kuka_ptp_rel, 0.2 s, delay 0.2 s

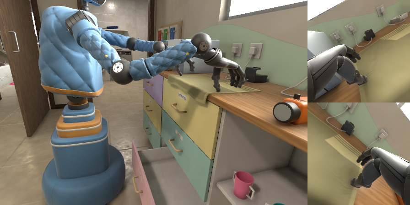R joints 45 45 6 74 49 -66 -17, 655 -564 867, 26 -1 -97, 97 0 26, 58, tips 16 9 123, 27 83 124, 6 84 124, -16 84 121. L joints 87 -11 -88 64 21 -60 84, 658 -196 871, 33 -24 -91, -92 14 -37, 59, tips 18 -10 123, 27 -85 125, 6 -86 124, -16 -85 121. Torso joints 248. Camera 172 -1127 1021, 28 90 -33, 96 -28 3

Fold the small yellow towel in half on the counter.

R: PTP_REL {A1 -2.13, A2 1.00, A3 0.25, A4 4.12, A5 0.09, A6 -4.24, A7 3.26}
R: GRIP(64.1)
L: PTP_REL {A1 0.38, A2 -0.40, A3 1.66, A4 0.82, A5 4.70, A6 -7.17, A7 -1.15}
L: GRIP(71.7)
